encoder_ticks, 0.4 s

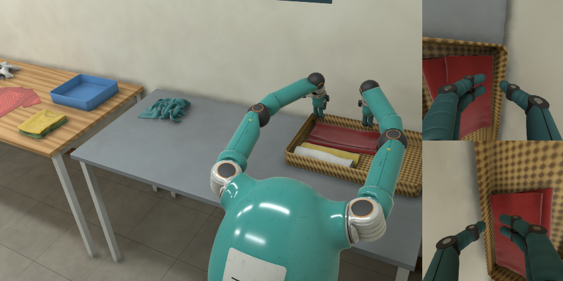R joints 131 35 -80 40 83 -75 -144, 787 -98 129, 48 0 -87, -87 1 -48, 23, tips 0 -21 146, 12 19 147, -12 20 147. L joints 131 38 -81 42 -96 74 34, 787 112 127, 48 -1 -88, 88 -1 48, 23, tips 0 21 146, 12 -20 147, -12 -20 147. Torso joints 330. Base. Camera -864 -367 1153, 69 46 -56, 50 -86 -10
3536,2448,1143,2506,2989,1198,407,23,0,-21,146,12,19,147,-12,20,147,3533,2477,1129,2531,959,2888,2440,23,0,21,146,12,-20,147,-12,-20,147,330,0,0,2048

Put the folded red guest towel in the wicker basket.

3544,2452,1147,2510,2998,1174,405,25,0,-21,146,12,20,147,-12,20,147,3542,2488,1131,2551,966,2910,2448,25,0,22,146,12,-21,147,-12,-20,147,330,0,0,2048
